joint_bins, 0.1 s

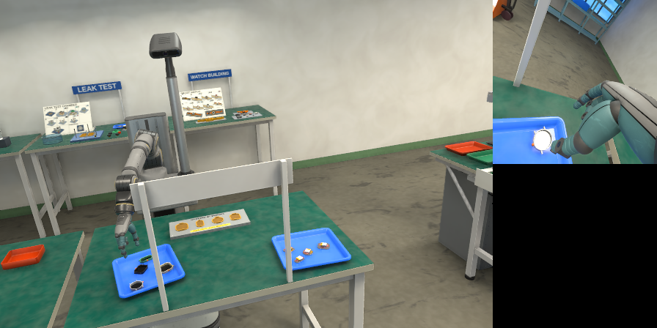R joints -6 51 -24 60 19 33 17, 698 -75 145, 11 15 -98, 87 -49 2, 38, tips 12 4 104, 12 73 105, 5 37 63. Torso joints 576. Base. Camera 1790 105 777, -92 19 -34, 23 97 -9

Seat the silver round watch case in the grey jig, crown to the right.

129 132 130 129 129 123 127 121 128 128 128 128 128 128 128 128 128 128 128 128 128
